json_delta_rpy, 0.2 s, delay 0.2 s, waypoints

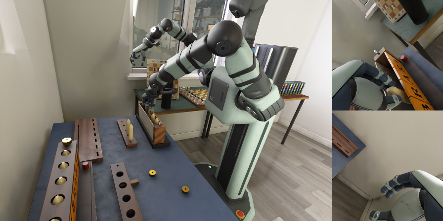R 473 -350 291, 0 0 -100, 100 1 0, 33, tips 13 16 105, 20 62 106, 6 62 105, -8 33 56. L 431 -73 119, -5 -4 -100, -24 97 -2, 12, tips 12 -26 105, 17 -51 106, 4 -51 105, -8 -34 55. Base. Camera 562 669 463, -25 -88 -41, -97 23 10

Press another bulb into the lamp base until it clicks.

{"right": {"position": {"x": -0.2, "y": 0.1, "z": 0.1}, "rotation": {"roll": 0.0, "pitch": 0.1, "yaw": 0.8}, "thumb": {"thumb_x": 0.2, "thumb_y": -0.4, "thumb_z": -0.3}, "index": {"index_x": -0.5, "index_y": 0.2, "index_z": 0.0}, "middle": {"middle_x": -0.4, "middle_y": 0.0, "middle_z": 0.0}, "ring": {"ring_x": 0.0, "ring_y": 0.0, "ring_z": 0.3}}, "left": {"position": {"x": 0.0, "y": 0.7, "z": -3.8}, "grip": 0.00, "thumb": {"thumb_x": 0.1, "thumb_y": -7.9, "thumb_z": -2.0}, "index": {"index_x": -0.2, "index_y": 3.1, "index_z": -1.0}, "middle": {"middle_x": 0.2, "middle_y": 3.2, "middle_z": -1.4}, "ring": {"ring_x": 0.0, "ring_y": 0.2, "ring_z": 0.2}}, "base": {"forward": -0.3, "left": 0.2, "turn_left": 0.0}}
